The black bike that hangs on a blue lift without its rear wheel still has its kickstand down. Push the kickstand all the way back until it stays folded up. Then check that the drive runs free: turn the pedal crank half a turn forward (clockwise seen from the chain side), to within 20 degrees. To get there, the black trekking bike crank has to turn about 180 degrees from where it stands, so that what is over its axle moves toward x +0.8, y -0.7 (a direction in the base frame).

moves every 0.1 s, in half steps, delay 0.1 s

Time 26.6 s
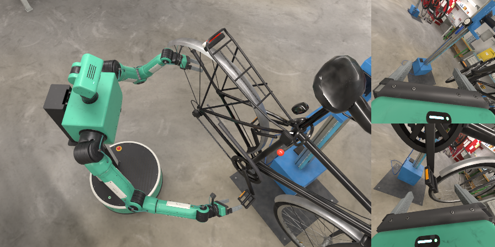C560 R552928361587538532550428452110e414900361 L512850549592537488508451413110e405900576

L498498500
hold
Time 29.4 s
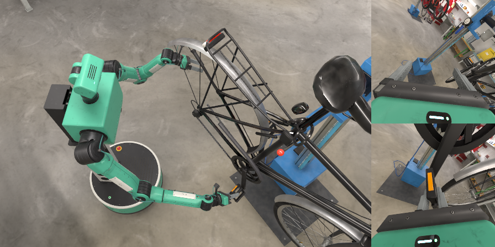C560 R555945383586540532551429451020e418904376 L512850549592537488508451413110e405900576

R437486564e436536523
R439476562502500500500e439534527
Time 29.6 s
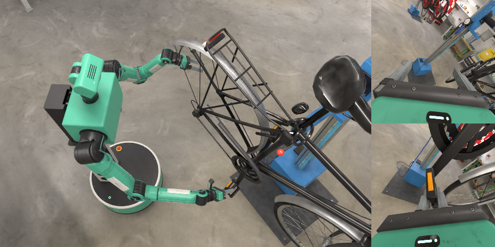C560 R548945390586540532551430451020e409908378 L512850549592537488508451413110e404900576

R442464559e444530533
R447456556502498498500e449524536
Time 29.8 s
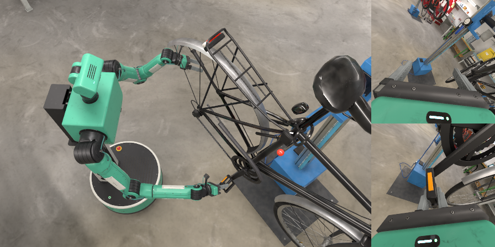C560 R541942397585541532552431450020e402912382 L512850549592537488508451413110e405900576

R449446554502498498500e456518540
R454436551e463516539
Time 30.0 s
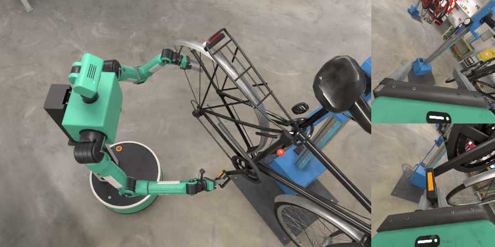C560 R535937403585541532552432449020e396915387 L512850549592537488508451413110e405900576

R459430544e472512535
R467424538502498498500e482506533
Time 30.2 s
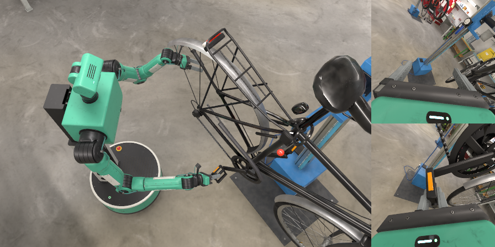C560 R530930409585542532552432449020e392917392 L512850549592537488508451413110e405900576

R472418533e492502529
R480414526e503500523
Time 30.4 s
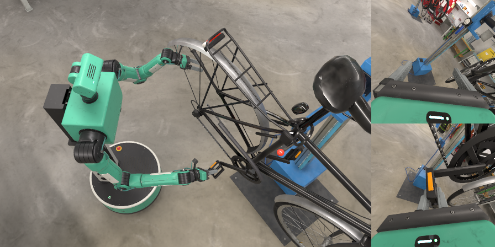C560 R526922413585542532553433448020e389917397 L512850549592537488508451413110e405900576

R488412518502496498500e515498516
R493408513e526494510
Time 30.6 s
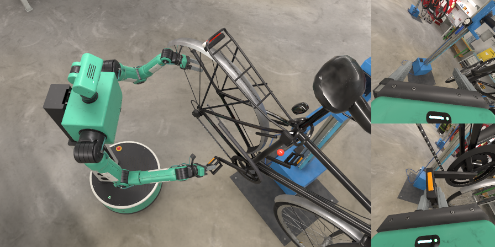C560 R524912415585542532553433448020e390917400 L512850549592537488508451413110e405900576

R501406504e536492502
R509406498e548488496
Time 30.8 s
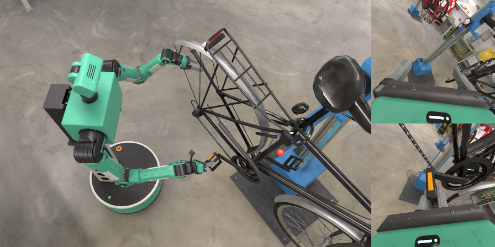C560 R523902416585542533553434448020e393916401 L512850549592537488508451413110e405900576

R514408491502496498500e559484491
R522410484e567480486
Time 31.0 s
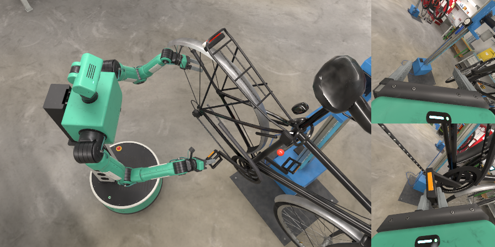C560 R524892415584542533554434447020e398915400 L512850549592537488508451413110e405900576

R528416475502498500500e572476481
R536418469e577470476
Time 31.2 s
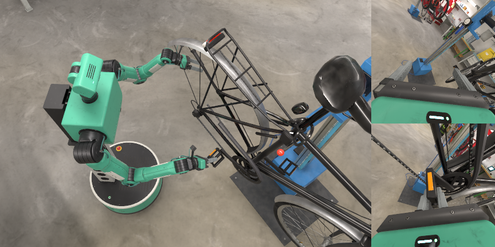C560 R527883413584542533554435447020e406913399 L512850549592537488508451413110e405900576

R538426465e574466473
R541436462502498500500e570466472 L498498498
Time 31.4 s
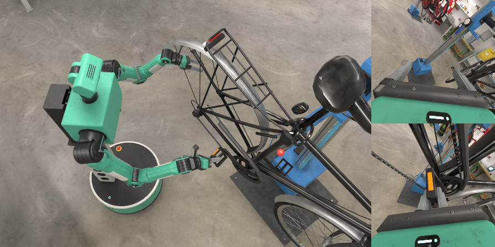C560 R530875409584542533554435447020e413909396 L512850549592537488508451413110e405900576

R536450467e556468478
R528466474e541476482
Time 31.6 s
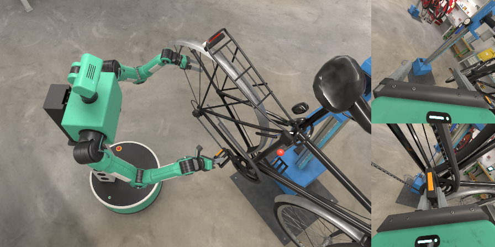C560 R535870405584543534554436446020e419906393 L512850549592537488508451413110e405900576

R518480484
hold
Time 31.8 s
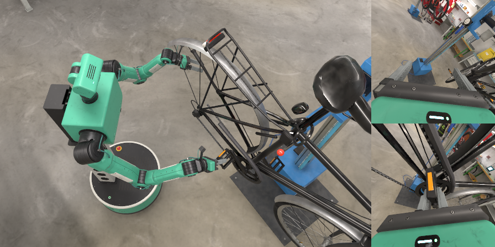C560 R537868403584543534554436446020e422904392 L512850549592537488508451413110e405901576

R502496500
hold
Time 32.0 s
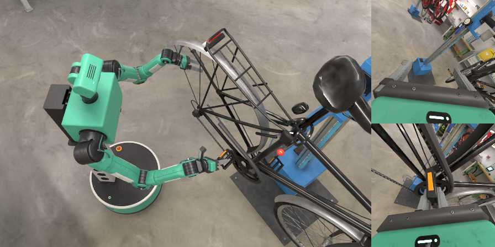C560 R537867403584543534554436446020e422904392 L512850549592537488508451413110e405900576

hold
R502498502500498500535
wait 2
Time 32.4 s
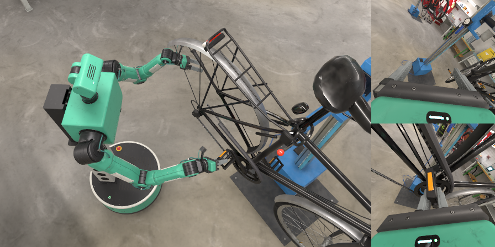C560 R537867403584543534555436446030e423904392 L512850549592537488508451413110e405900576

hold
hold
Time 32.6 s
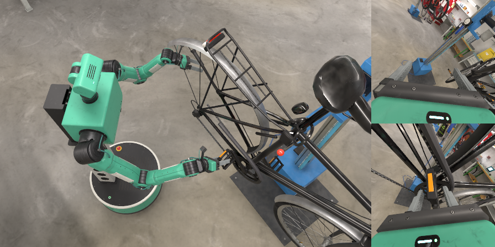C560 R537867404584543535555436447055e423904392 L512850549592537488508451413110e405900576

hold
R491496494500500500540
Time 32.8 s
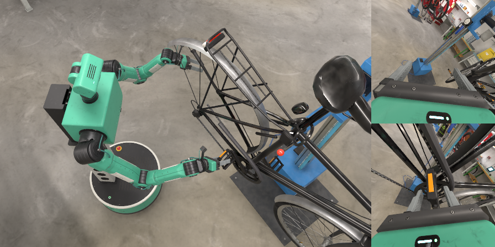C560 R537867404584543535555436447055e423904392 L512850549592537488508451413110e405900576

R479490491500500500540
R462482485500500500534
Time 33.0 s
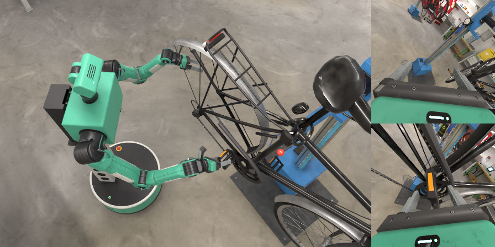C560 R536867403584543534555436447095e422904391 L512850549592537488508451413110e405900576

R447472478e484508488
R435466471e483508484
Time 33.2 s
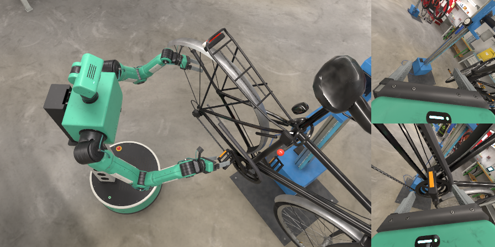C560 R530864401584543534555436447110e420905390 L512850549592537488508451413110e405900576

R427462468e482508478
R427464468e483506476
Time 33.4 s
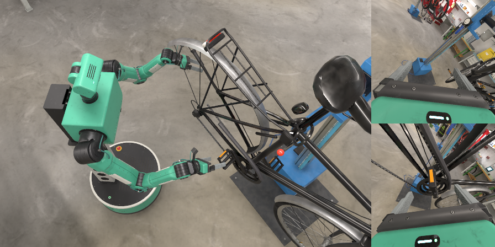C560 R522860398584543534555436447110e418906387 L512850549592537488508451413110e405900576

R431466470e487504477
R442472475e490502481
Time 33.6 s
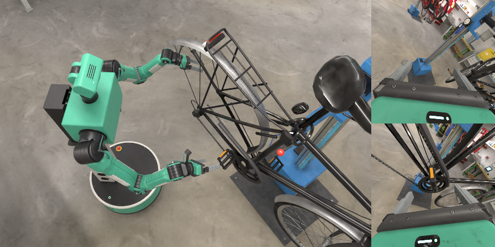C560 R515856394584543534555436446110e416907385 L512850549592537488508451413110e405900576

R457478482
R474486488
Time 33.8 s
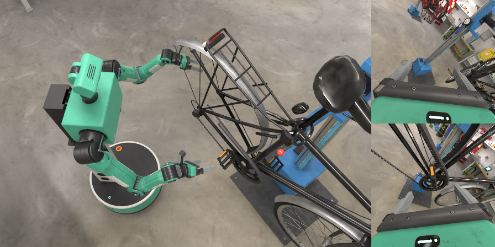C560 R510854393584543534555436446110e415907383 L512850549592537488508451413110e405900576

hold
hold
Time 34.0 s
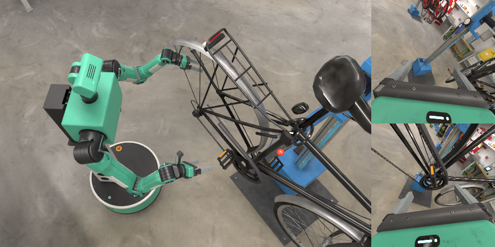C560 R509853392584543534555436446110e415907383 L512850549592537488508451413110e405900576

hold
hold
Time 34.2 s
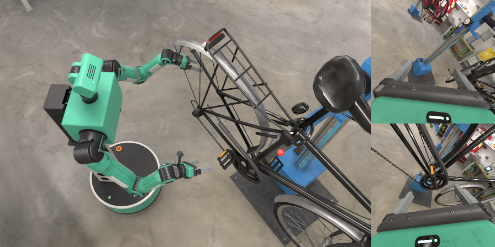C560 R509853392584543534555436446110e415907383 L512850549592537488508451413110e405900576

hold
hold
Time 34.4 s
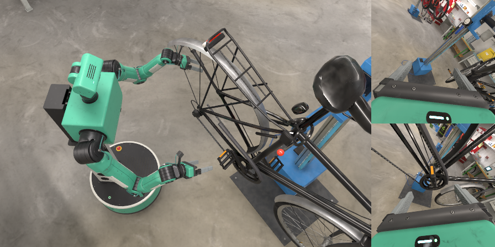C560 R509853392584543534555436447110e415907383 L512850549592537488508451413110e405900576

hold
hold
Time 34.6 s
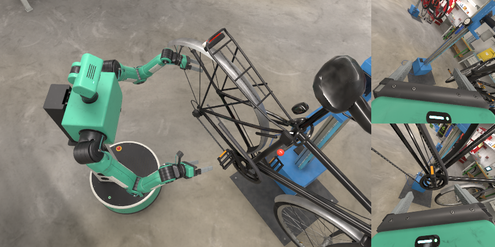C560 R509853392584543534555436447110e415907383 L512850549592537488508451413110e405900576

hold
hold
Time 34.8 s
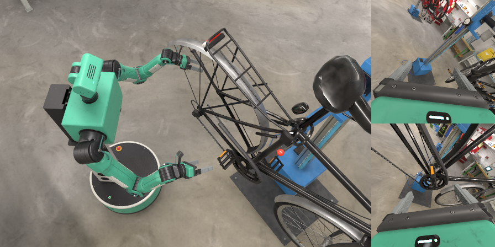C560 R509853392584543534555436447110e415907383 L512850549592537488508451413110e405900576

done
